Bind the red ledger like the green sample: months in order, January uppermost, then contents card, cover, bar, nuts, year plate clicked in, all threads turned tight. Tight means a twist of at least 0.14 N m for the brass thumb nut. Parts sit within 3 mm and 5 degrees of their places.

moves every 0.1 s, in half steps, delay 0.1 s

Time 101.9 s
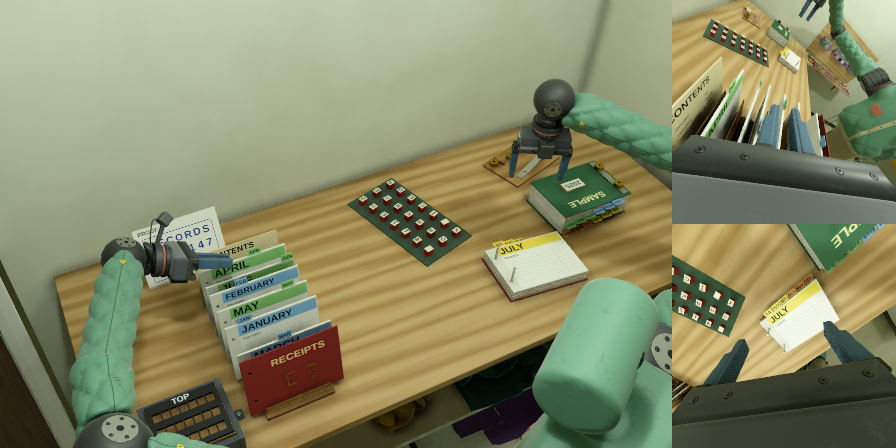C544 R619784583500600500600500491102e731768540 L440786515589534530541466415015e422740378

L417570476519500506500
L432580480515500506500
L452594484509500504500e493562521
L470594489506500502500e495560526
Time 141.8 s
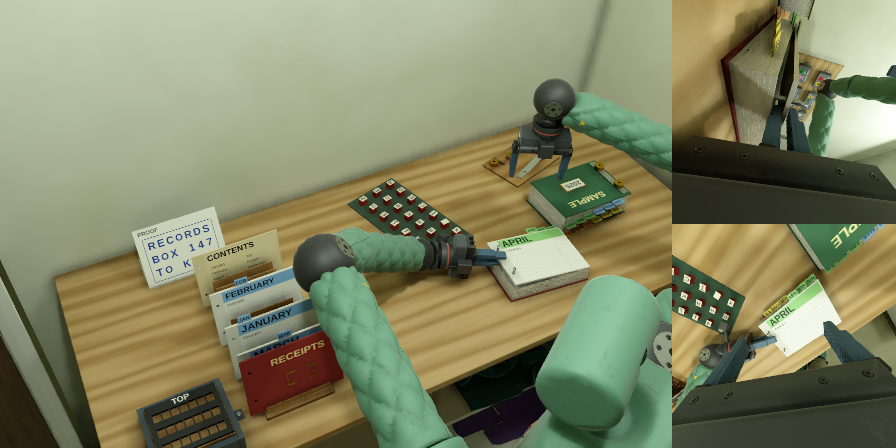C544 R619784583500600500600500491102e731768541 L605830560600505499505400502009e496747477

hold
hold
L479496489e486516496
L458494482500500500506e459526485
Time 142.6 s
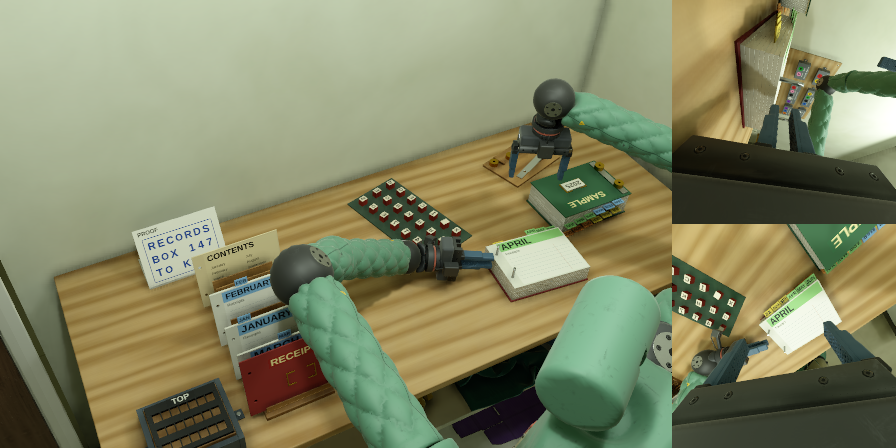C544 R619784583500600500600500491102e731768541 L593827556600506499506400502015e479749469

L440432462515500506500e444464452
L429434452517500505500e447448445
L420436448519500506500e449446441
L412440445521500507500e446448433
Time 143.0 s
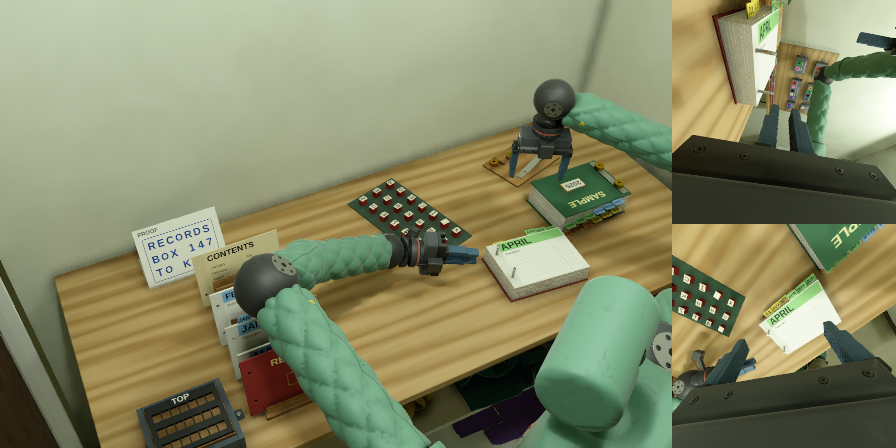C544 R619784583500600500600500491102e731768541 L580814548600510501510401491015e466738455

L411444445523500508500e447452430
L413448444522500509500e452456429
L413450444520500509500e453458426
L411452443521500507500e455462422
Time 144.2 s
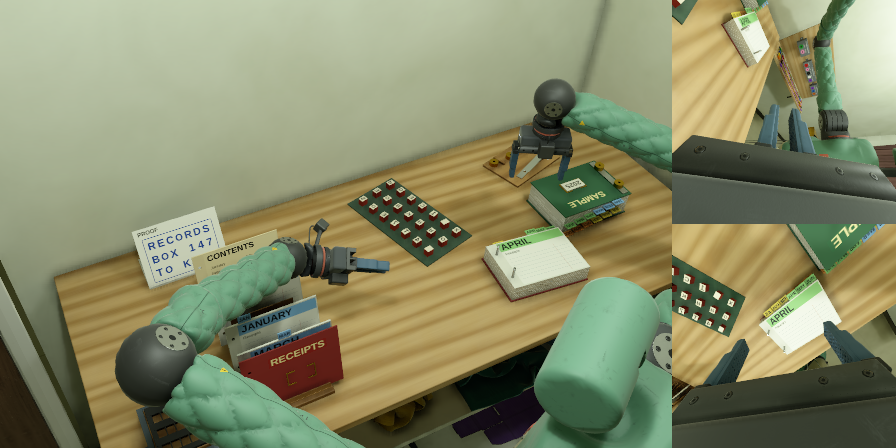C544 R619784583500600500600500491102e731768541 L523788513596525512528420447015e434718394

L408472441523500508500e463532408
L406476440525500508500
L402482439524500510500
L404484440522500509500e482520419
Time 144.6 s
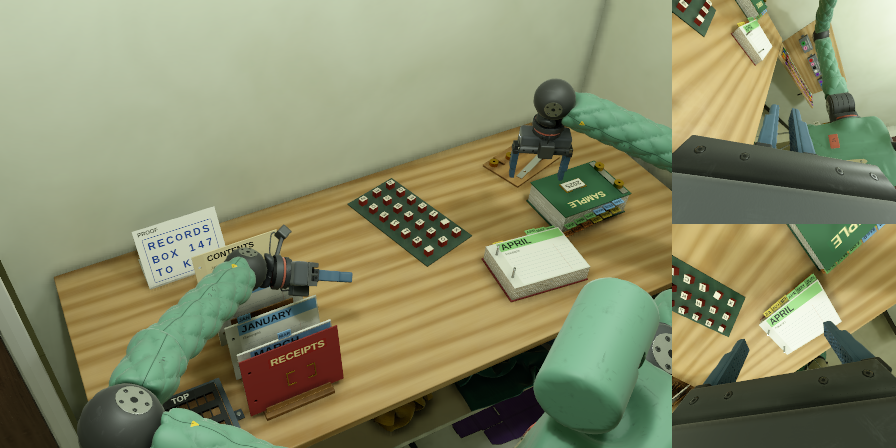C544 R619784583500600500600500491102e731768540 L502783501594529517532432434015e427724371

L404486440523500508500e480538415
L407490439523500508500e478556414
L402498439525500508500e482554419
L404506440524500510500e491540429
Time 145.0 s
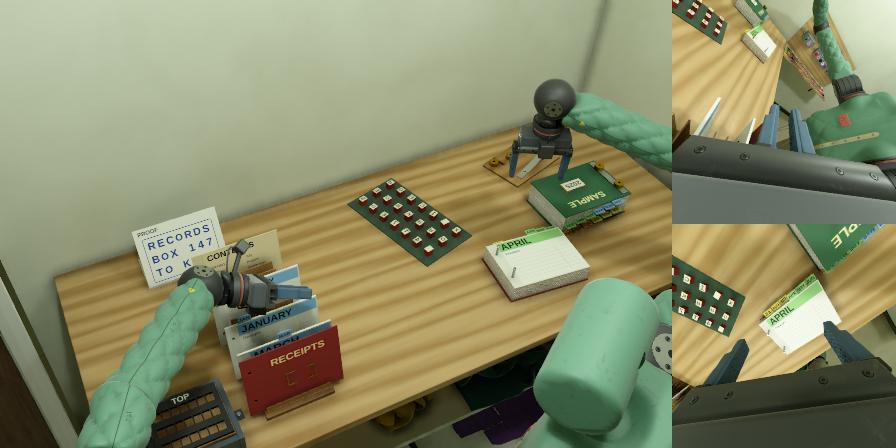C544 R619784583500600500600500491102e731768540 L482781488592531522537447424015e423732351

L402514439524500510500e493540434
L404524440523500508500e495540439
L411536445521500507500e496542448
L418550448520500509500e496546459
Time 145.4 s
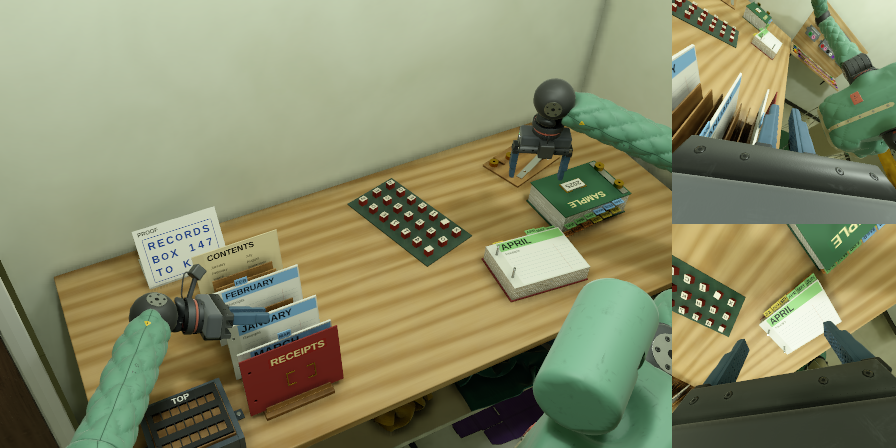C544 R619784583500600500600500491102e731768540 L461785476590533528540463416015e422741335

L428566454518500508500e495544470
L437582460515500506500e494546484
L456592470511500505500e492546499
L470594479507500503500e491544505
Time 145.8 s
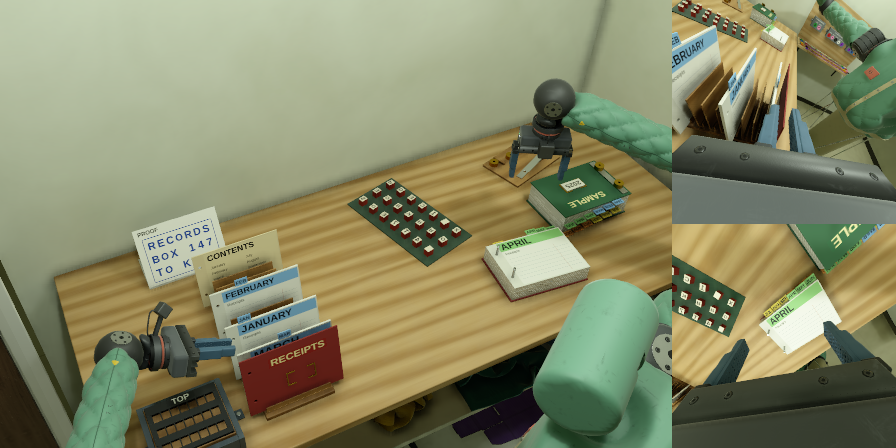C544 R619784583500600500600500491102e731768540 L447800467588533533541476412015e422750329

L482578486504500502500e492532514
L491554492502500501500e494520515
L497526497e496508516
hold
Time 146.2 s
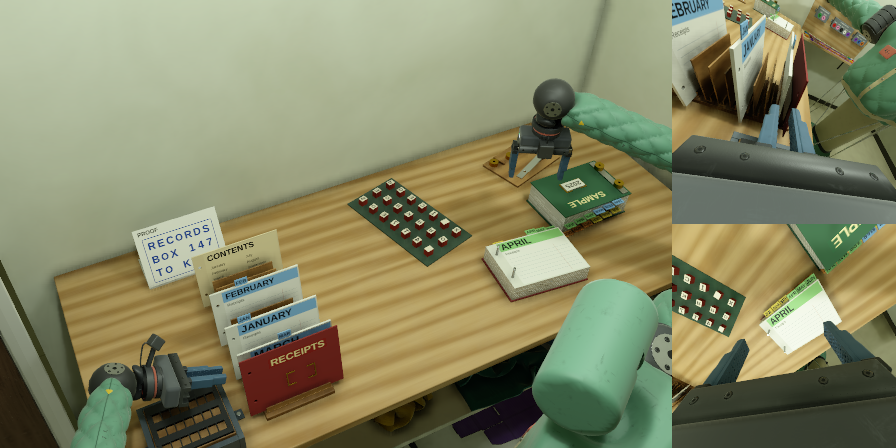C544 R619784583500600500600500491102e731768540 L443815465588533534542479412015e421755329

hold
hold
hold
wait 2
L520504504
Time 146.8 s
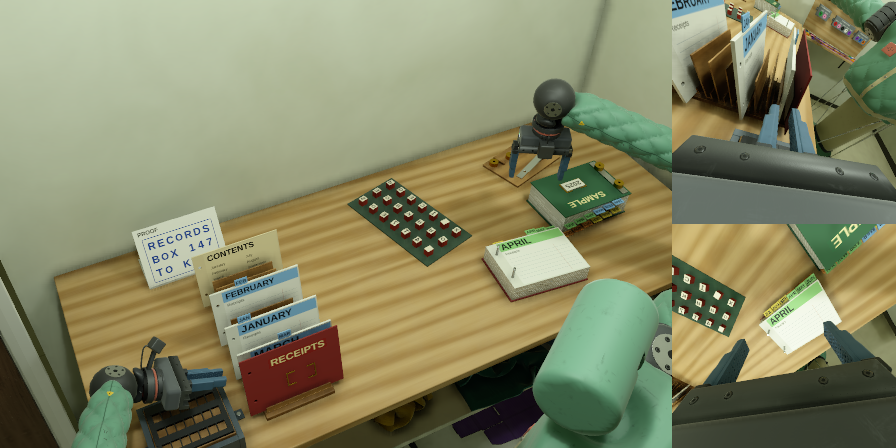C544 R619784583500600500600500491102e731768540 L443816465588533534542479412015e421755330

L538512512
L548516516
L548516516
L535510510e495500526
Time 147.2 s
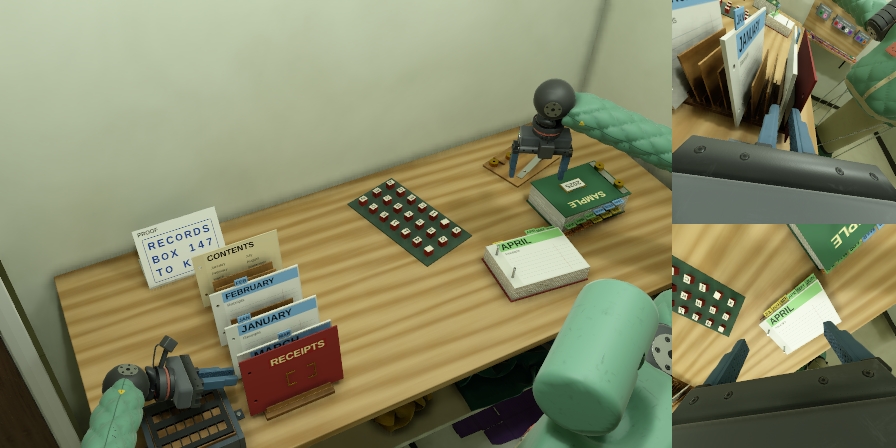C544 R619784583500600500600500491102e731768540 L451819468588533534542479412015e420756332

L525508506
L514502504
L506500501
L503498499
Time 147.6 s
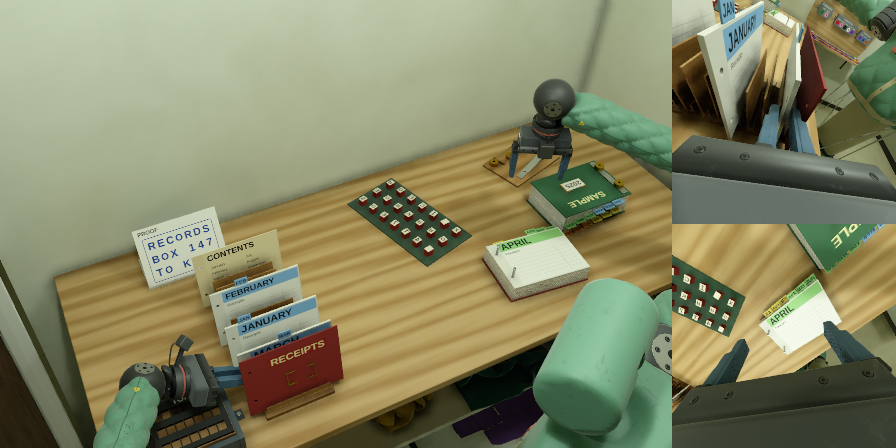C544 R619784583500600500600500491102e731768540 L455820470588533534542479412015e420756334

L502498496500500500485
hold
hold
L501498498
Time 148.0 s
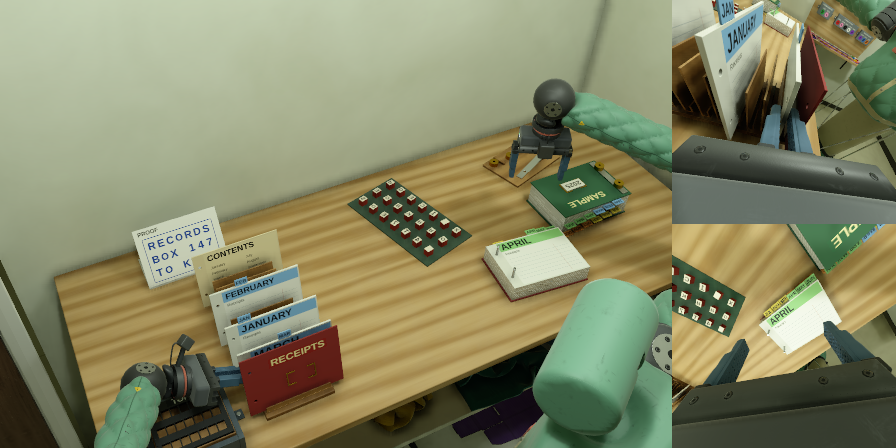C544 R619784583500600500600500491102e731768540 L456820470588534534542479412005e420756334

hold
hold
L498474499
L497448503
L496416509e503474503
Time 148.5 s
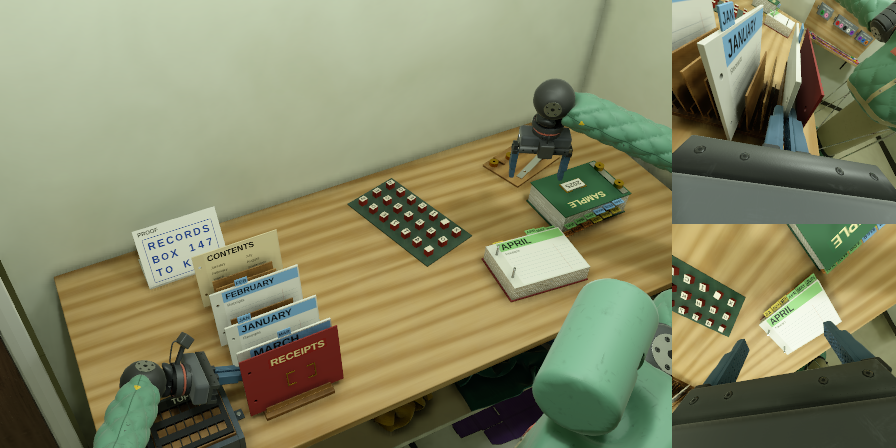C544 R619784583500600500600500491102e731768540 L455816470588534534542479412005e420754333

L495398513e504462510
L492386514503500499500e505462509
L491384516e505462513
L491388516e505462513
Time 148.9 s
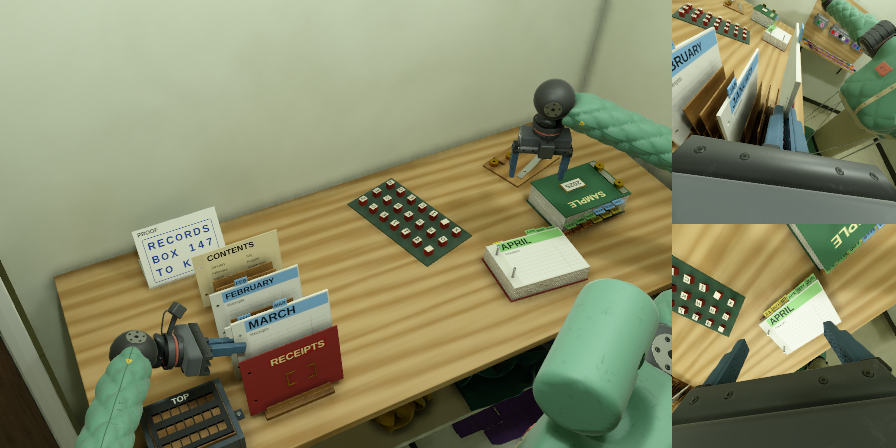C544 R619784583500600500600500491102e731768540 L454794474588534534542479412005e422746333

L493390517e505462519
L507412518497500497500e503468529
L527436524493500495500
L555466534487500495500
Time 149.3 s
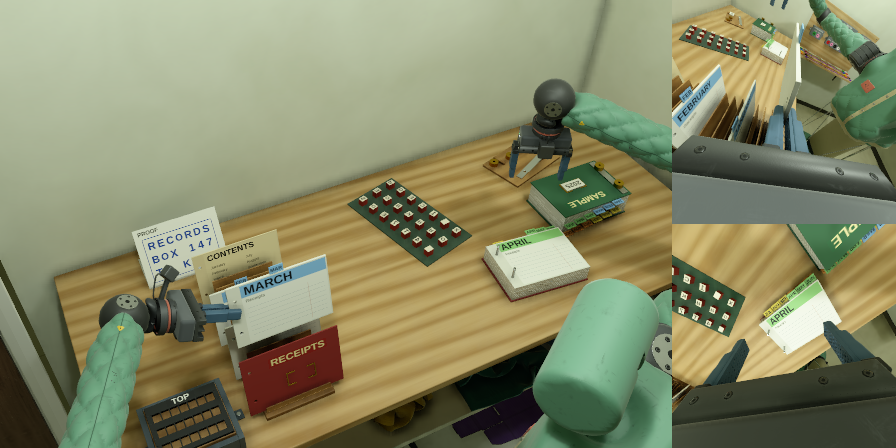C544 R619784583500600500600500491102e731768540 L456775479588533533542476412005e423738336

L578490542481500494500e499474565
L595502547478500491500e500470576
L597504548478500491500e502472583
L597506548476500490500e504476588
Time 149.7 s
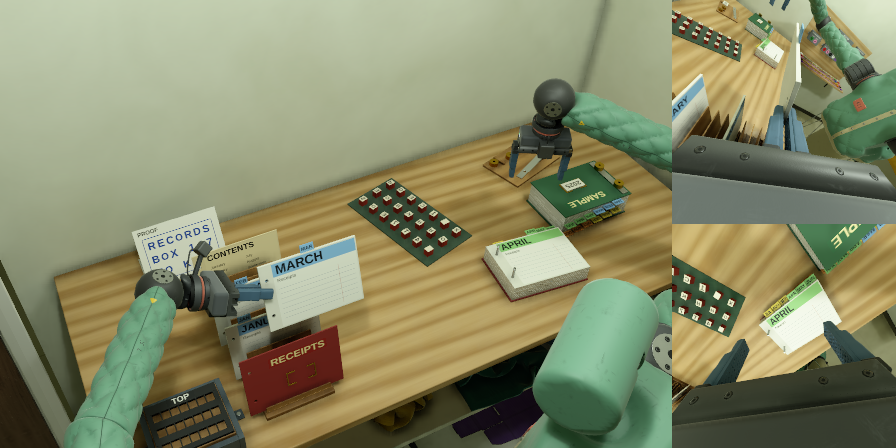C544 R619784583500600500600500491102e731768540 L474775489590534528540461417005e423732349

L600506551475500492500e506478598
L600510551475500492500e508482599
L601512549478502491500e511484602
L599516549478500491500e514488604
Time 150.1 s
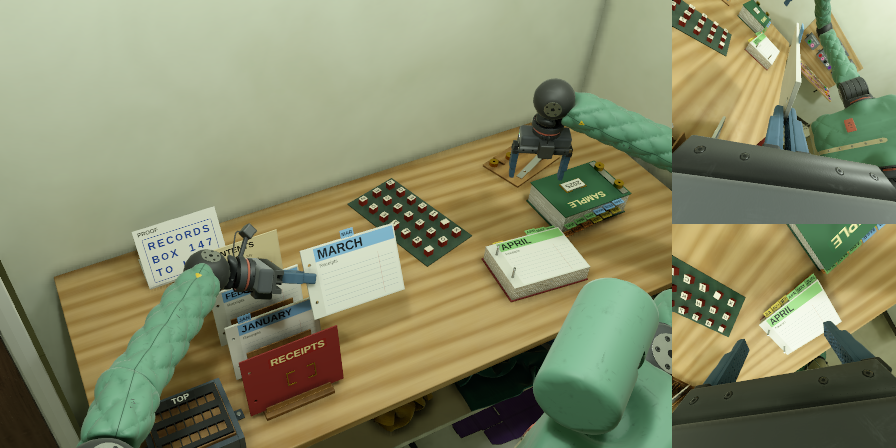C544 R619784583500600500600500491102e731768540 L495778500592533521537444426005e425726368

L594516549478500491500e516496605
L594520549478500491500e520498606
L596524550478500491500
L596528550477500492500
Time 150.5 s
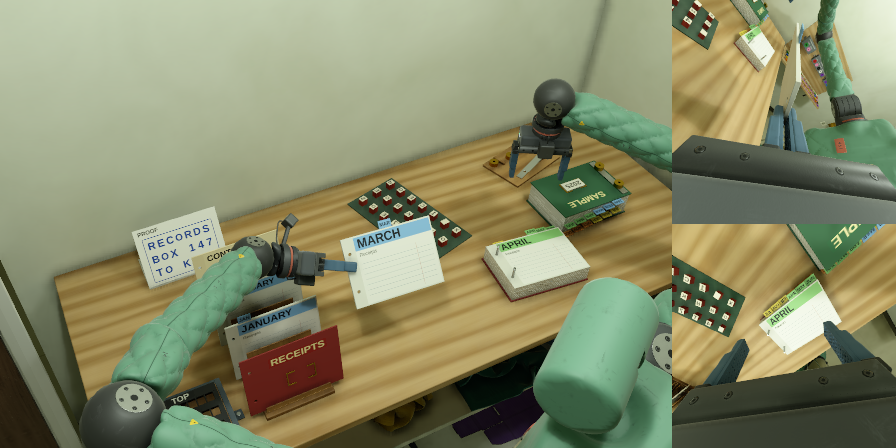C544 R619784583500600500600500491102e731768540 L515782511594530516533430436005e430724388

L596530550475500492500e528516612
L593532548478500491500e532518609
L595536547478500491500e535524611
L592536545480500491500e538528605
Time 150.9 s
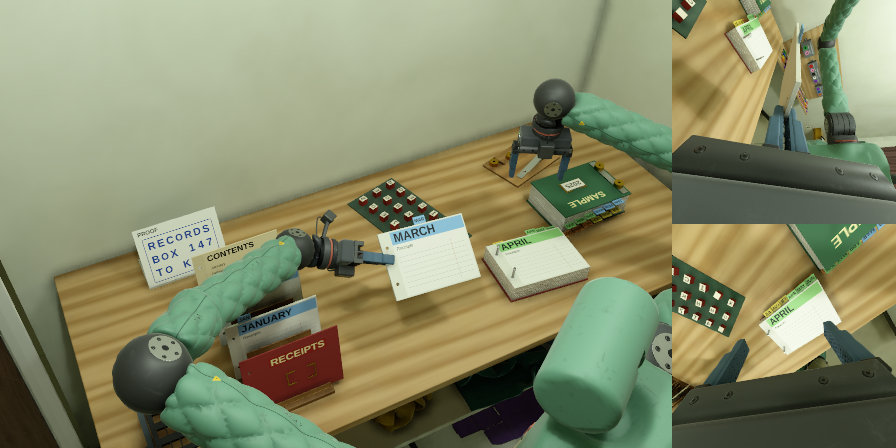C544 R619784583500600500600500491102e731768540 L536790523596527510528418450005e436727409

L592536545478500491500
L592536545478500491500
L591538547479500493500e549542604
L591538547479500493500e556540602
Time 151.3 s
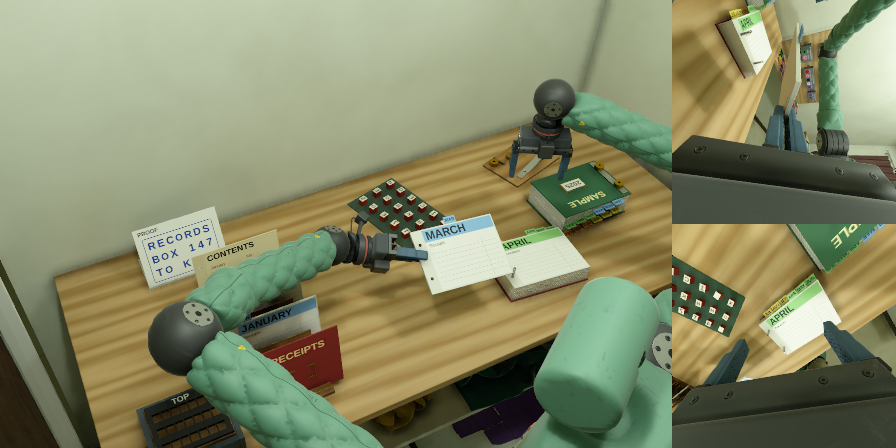C544 R619784583500600500600500491102e731768541 L555799533597523506523410464005e445733429

L593538548478500491500e561546602
L591538547478500491500
L593538548478500491500
L593540548478500491500e570556591
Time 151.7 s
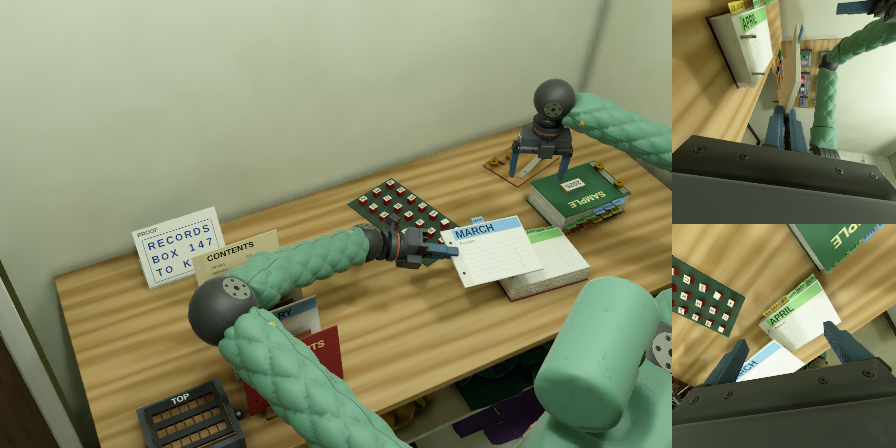C544 R619784583500600500600500491102e731768541 L575808544598518502518404479005e457741448

L593538548478500491500
L591536547479500493500
L585536545481500494500
L573530538483500493500e568552559
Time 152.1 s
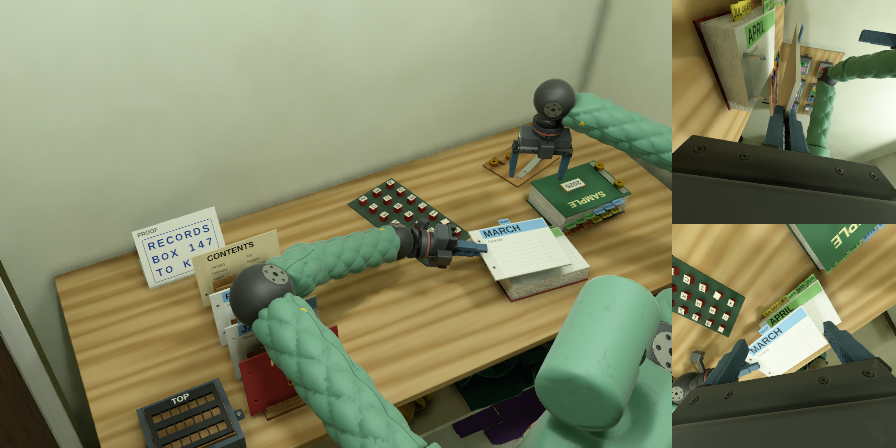C544 R619784583500600500600500491102e731768541 L594816554599513499513401495005e472752464

L557522529485498494500e559544549
L538512518491498496500e542532533
L524506510494500498500
L511502505497500497500
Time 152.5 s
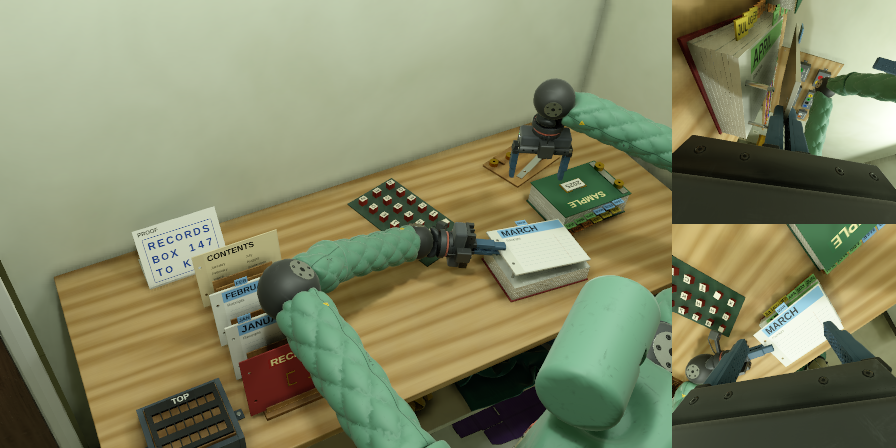C544 R619784583500600500600500491102e731768541 L603821560599510498510401503005e480757470

L508500501
hold
L501496498500500500500
hold
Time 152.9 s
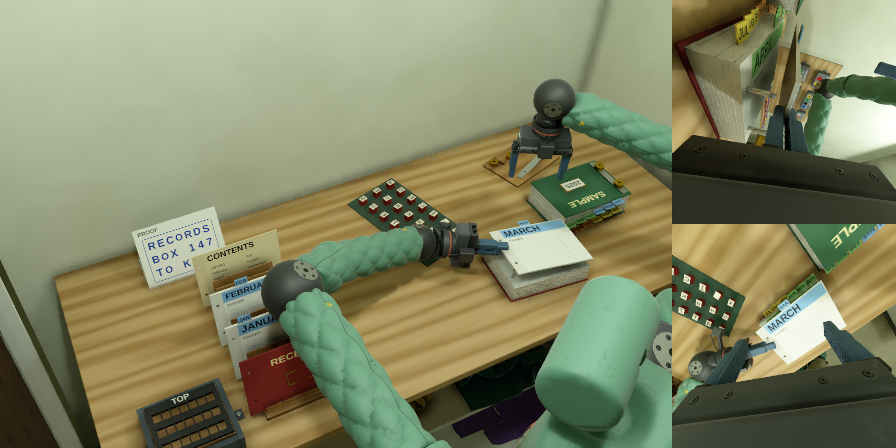C544 R619784583500600500600500491102e731768541 L604821560600509498509401504005e481758471

hold
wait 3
L499508497
L501520498
L503522497
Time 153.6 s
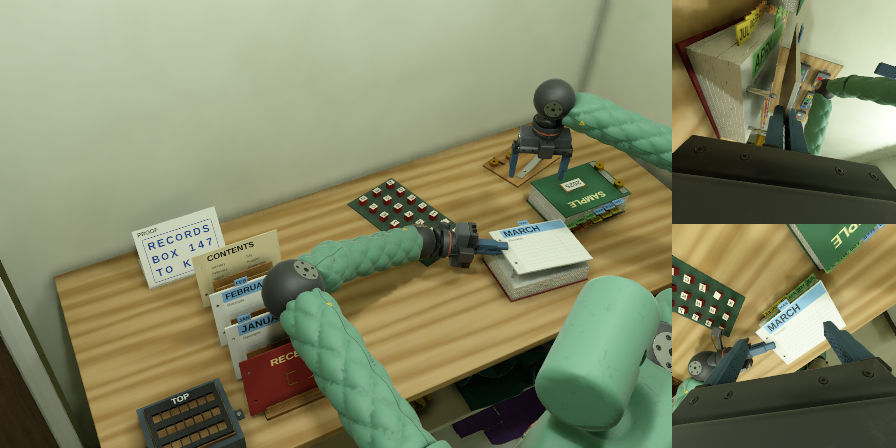C544 R619784583500600500600500491102e731768541 L604823560600510498510401504005e481759471

L503514497
L502512496
L502510496501500498500
hold
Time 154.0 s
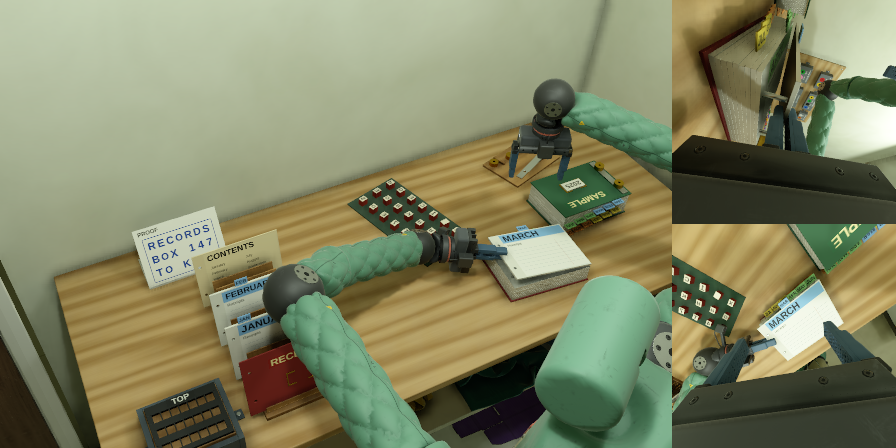C544 R619784583500600500600500491102e731768541 L605827560600509498509401504005e481762472

hold
L501496498
hold
L501498498501500498500
L499502497502500494500
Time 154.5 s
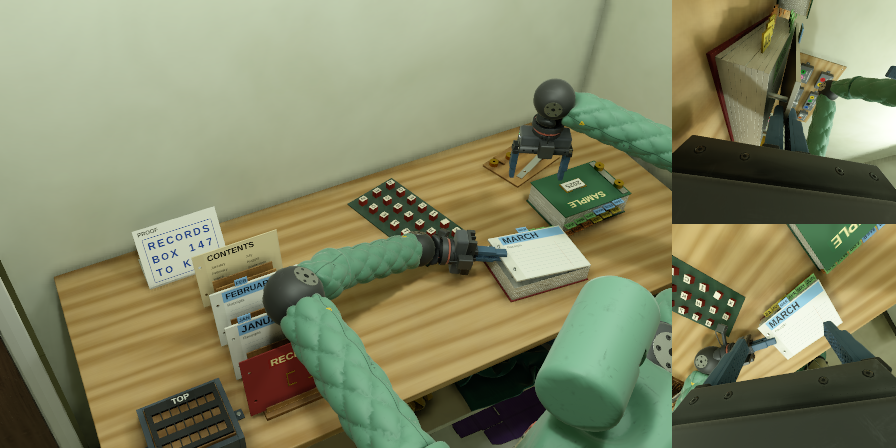C544 R619784583500600500600500491102e731768541 L605827560600509498509400503005e481763472

L499508497502500494510
L499506497502500496505e511526509
Le510512507
hold
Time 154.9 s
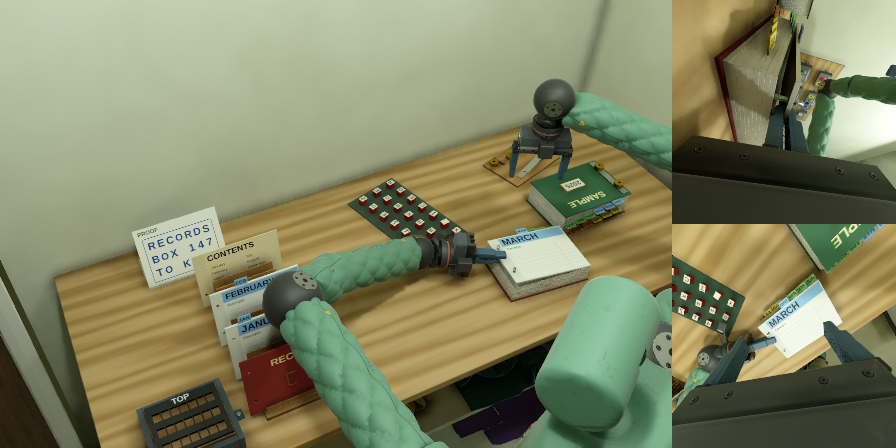C544 R619784583500600500600500491102e731768541 L604829560600506498506400502010e481766472

hold
hold
hold
hold
L479494489
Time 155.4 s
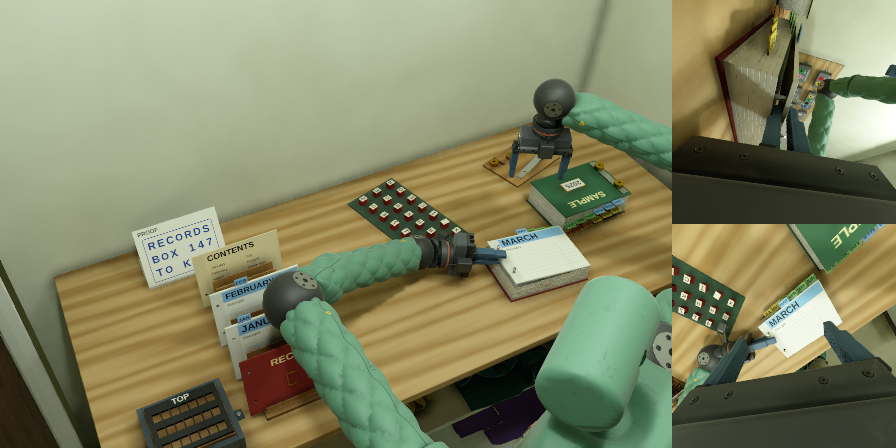C544 R619784583500600500600500491102e731768541 L604829560600506498506400502009e481766472

L456492481501500498506e479500487
L442486478
L442476478504500502500
L440458477507500503500
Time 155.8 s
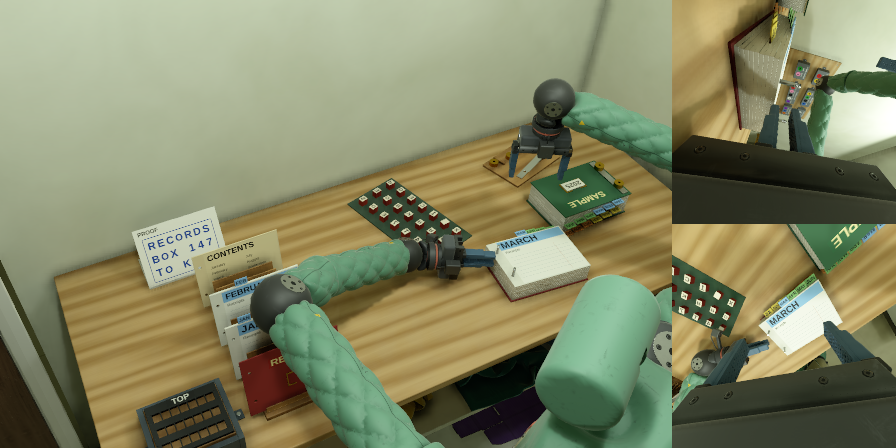C544 R619784583500600500600500491102e731767541 L594827557600506499506400501015e473763466

L434440476513500505500e464454467
L424434474517500507500e459446459
L415436470519500506500e457448453
L407438467521500507500
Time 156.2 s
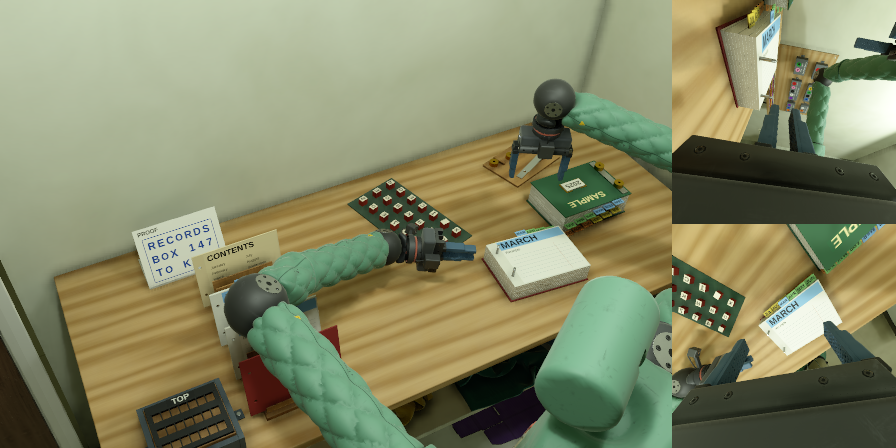C544 R619784583500600500600500491102e731768541 L578814552599510500510401490015e462751456

L404442466521500507500
L406446466521500507500e455462442
L403448467520500509500e460462442
L405452468520500509500e462470442
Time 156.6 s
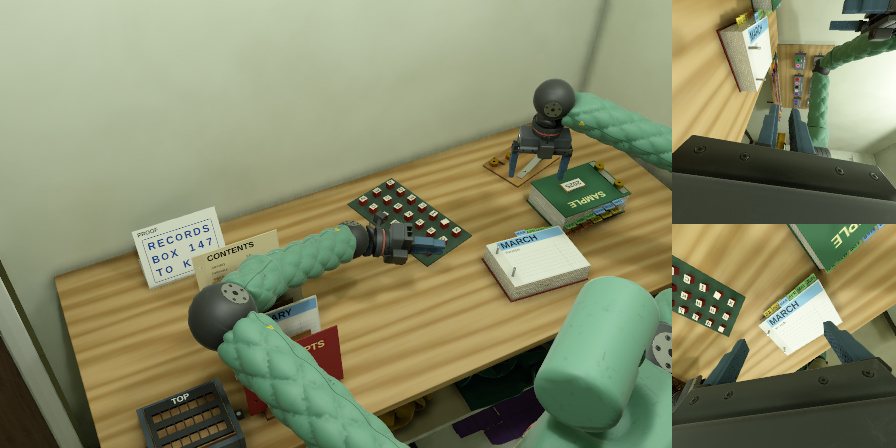C544 R619784583500600500600500491102e731768541 L558803545599516503516404475015e451740441

L399454466521500507500e461474438
L399456466523500508500e465476439
L401458467522500509500e467482440
L401460467520500509500e469486441
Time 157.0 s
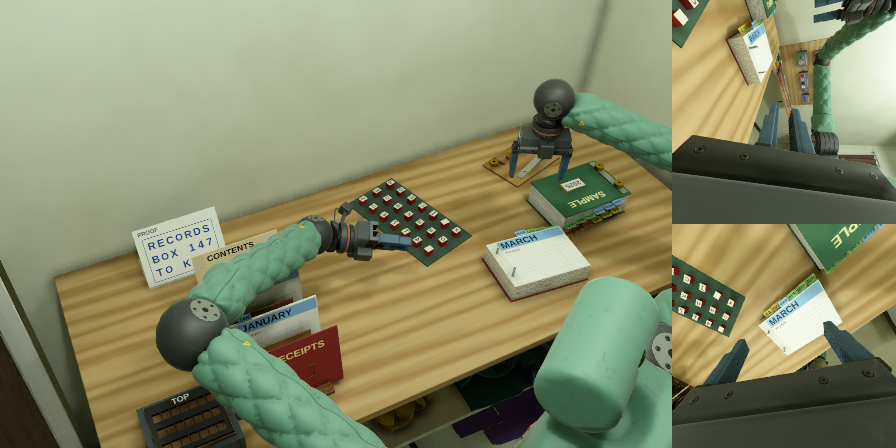C544 R619784583500600500600500491102e731768541 L537795539598521506522411461015e442734425

L397462467523500508500e469488439
L396464464523500508500e469494439
L395466466523500508500e471498440
L395468466523500508500e474500443
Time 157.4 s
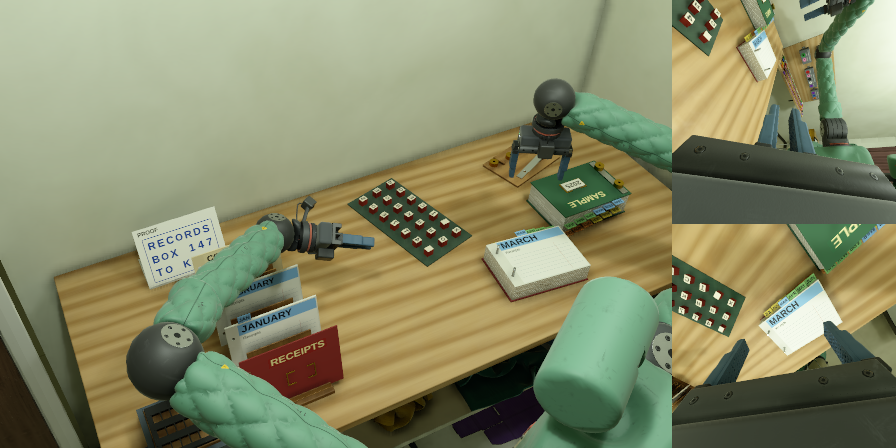C544 R619784583500600500600500491102e731768540 L515787532596525511527420447015e435730409

L395472466522500509500e476504444
L396474464522500509500e477508447
L394476464523500508500e479510448
L393480465525498508500e481514453
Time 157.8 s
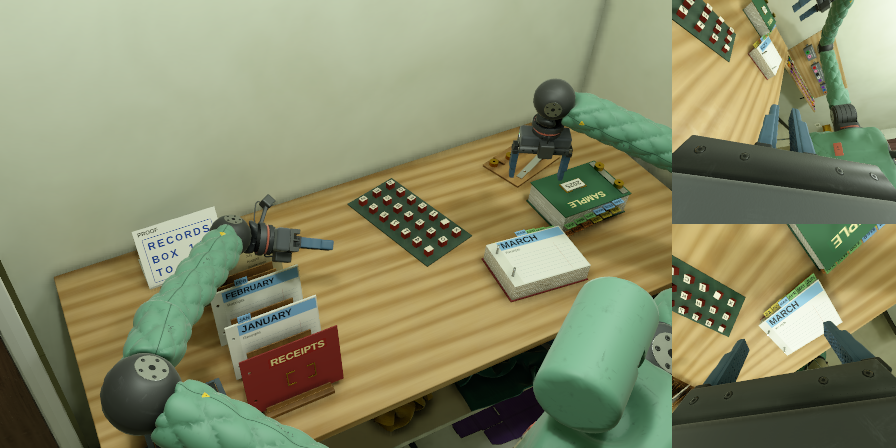C544 R619784583500600500600500491102e731768540 L493782525595529515532431435015e429730395

L391484465525498508500e481518453
L394488464522500509500e483522458
L391492465522500509500e483526462
L393500465525500508500e484532467
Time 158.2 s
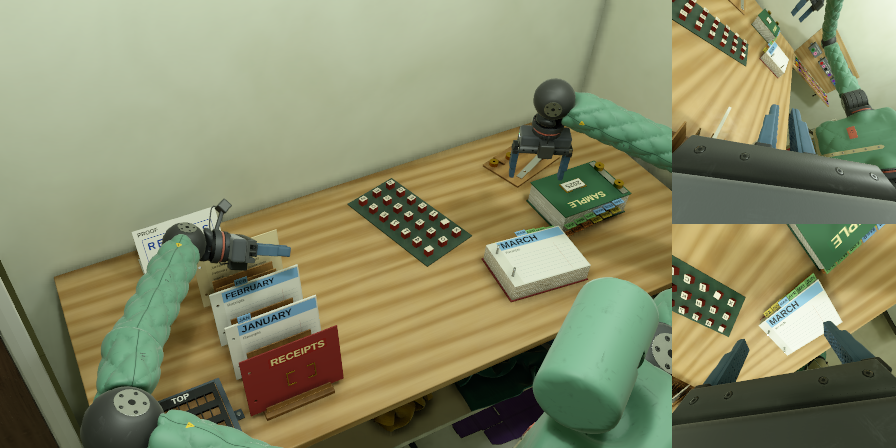C544 R619784583500600500600500491102e731768540 L469780518592532522536446424015e425733382

L393506465525500508500e486530472
L393516465522500509500e487534475
L397524465522498509500e486540481
L401538467521498507500e487546486
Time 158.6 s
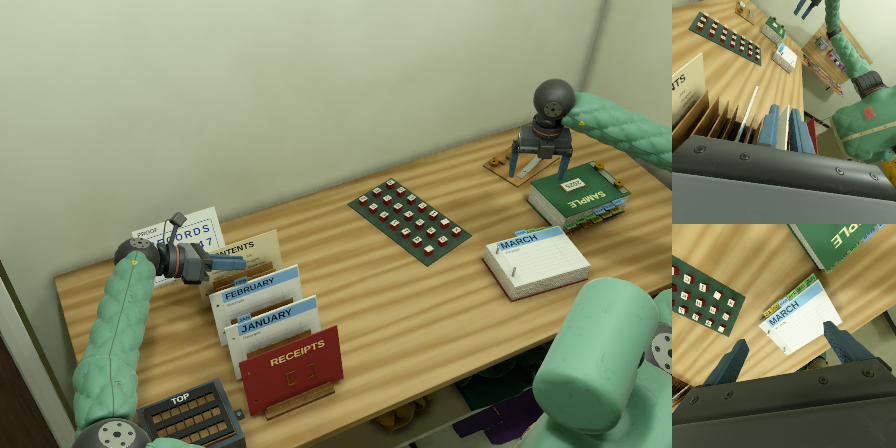C544 R619784583500600500600500491102e731768540 L447784511590533528540462417015e422739374

L407550469521500507500e488552493
L419570472518500508500e488556503
L436582477515500506500e490556513
L453592482509500504500e492558518
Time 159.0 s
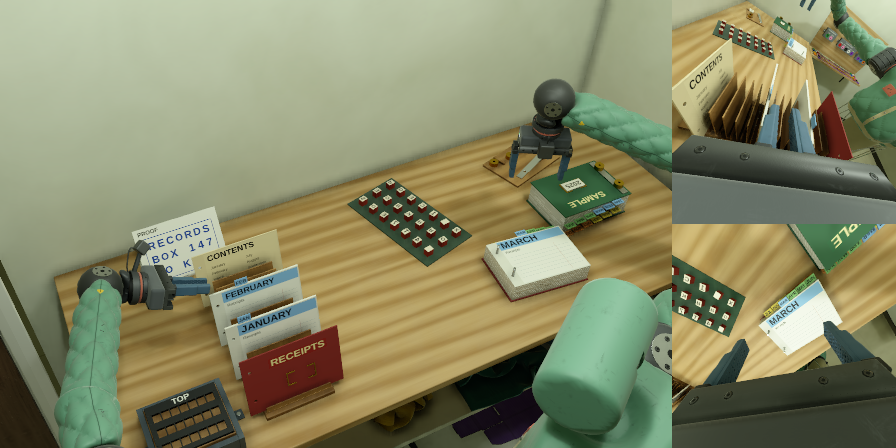C544 R619784583500600500600500491102e731768540 L429798506588534532541475412015e420749371

L466594488507500503500e495556522
L480578491e497548523
L490550493e500532522
L495524496502500501500
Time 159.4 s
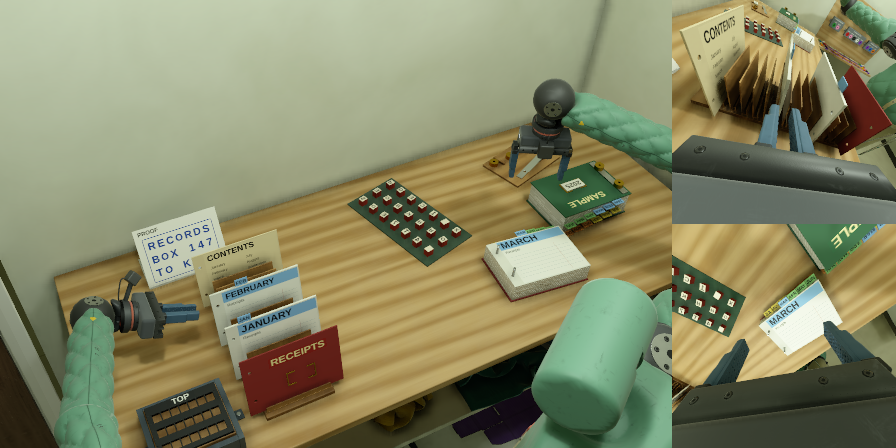C544 R619784583500600500600500491102e731768540 L424814505588533534542478412015e419758372

hold
hold
hold
L520504504
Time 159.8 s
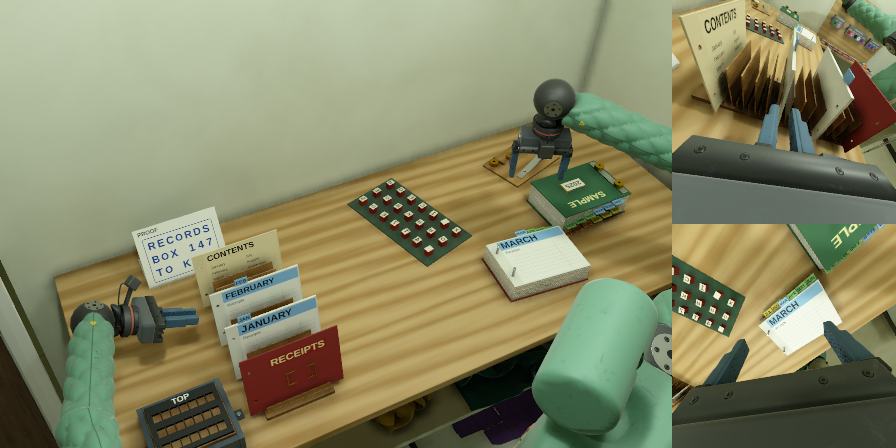C544 R619784583500600500600500491102e731768540 L424816505588534534542479412015e418758372

L540512513
L549516517
L548514516e502510520
L537510511e502508520
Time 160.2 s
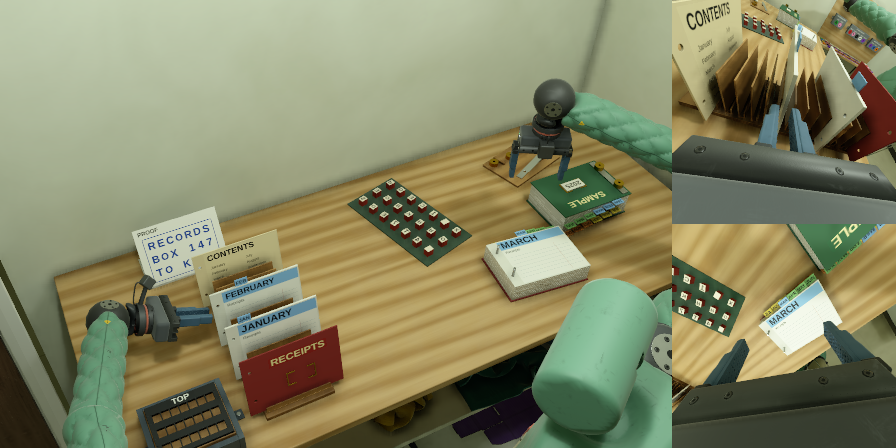C544 R619784583500600500600500491102e731768540 L433819508588534534542479412015e418759374

L525508506e503506519
L513504501e502508516
L509500499e502506516
hold
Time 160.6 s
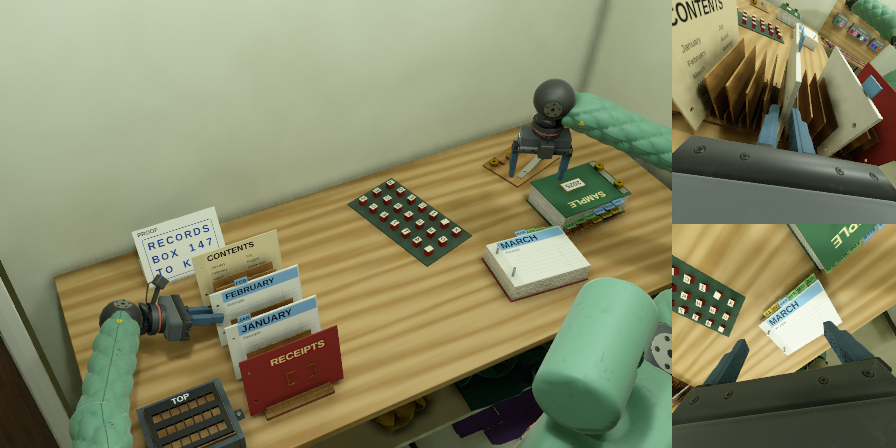C544 R619784583500600500600500491102e731768540 L437820509588534534542479412015e419759374

hold
L499496497500498500485
hold
L501498498500500500500
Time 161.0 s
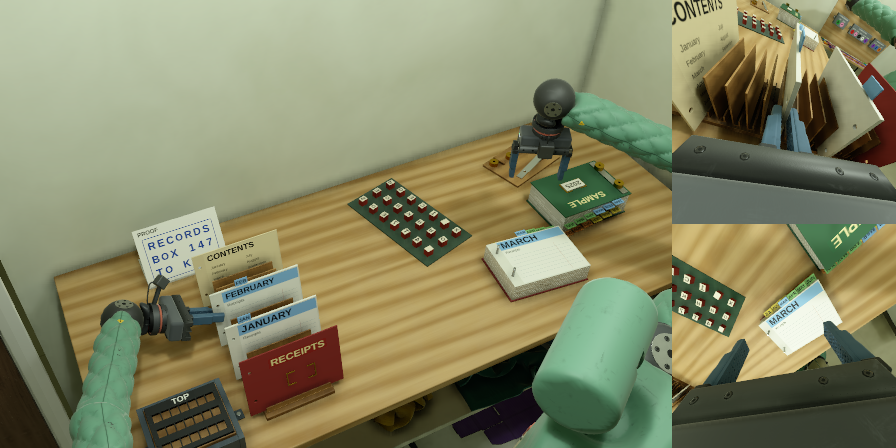C544 R619784583500600500600500491102e731768540 L437821509588534534542479412005e419759374

L501498498
hold
hold
hold
L498474499
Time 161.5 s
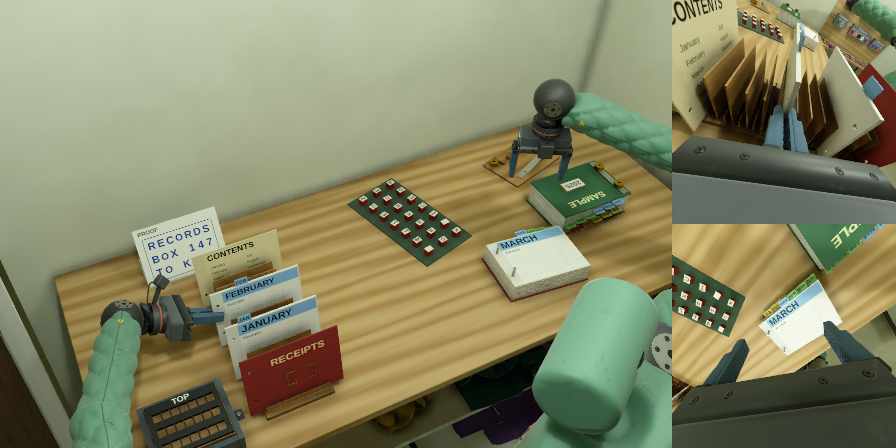C544 R619784583500600500600500491102e731768540 L437821510588534534542479412005e419759374

L497446503
L494414508e506468518
L495394513e508460517
L494382515501500498500e508462521
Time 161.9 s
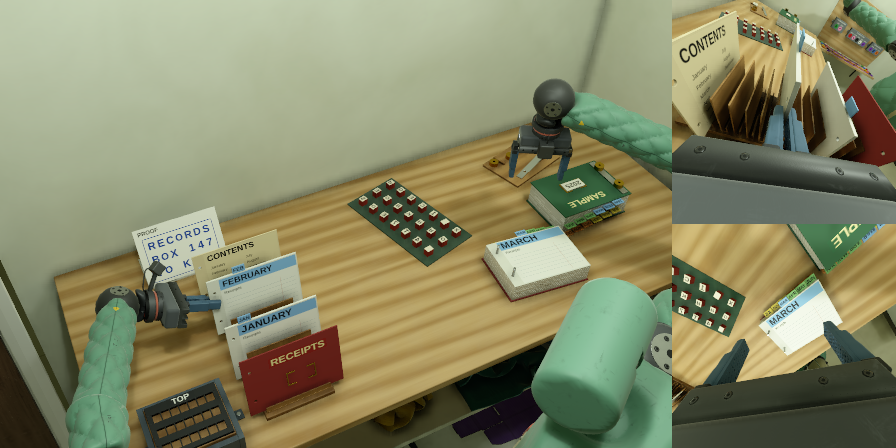C544 R619784583500600500600500491102e732768540 L436805512588534534542479412005e419752374

L491382516e510464524
L491386516e512458527
L493388517
L511412515497500497500
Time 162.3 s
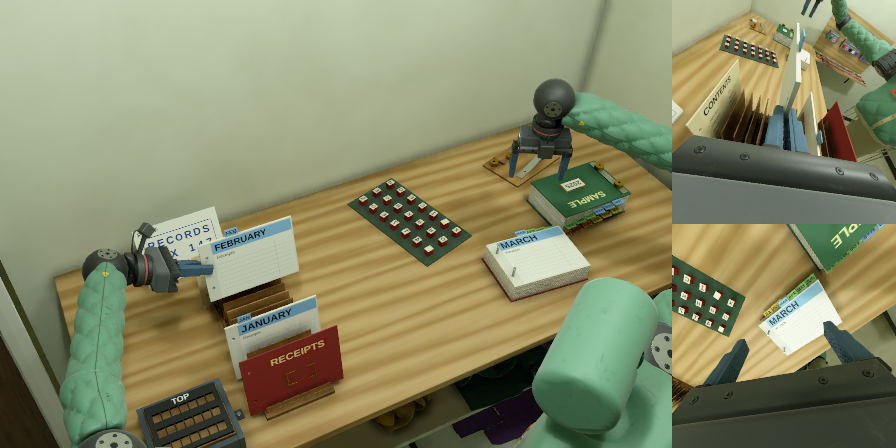C544 R619784583500600500600500491102e731768540 L434782516588534534542479412005e422742376

L532438516493500497500
L564468518487500495500e511478535
L589488521482500492500e513476540
L607500524478502491500
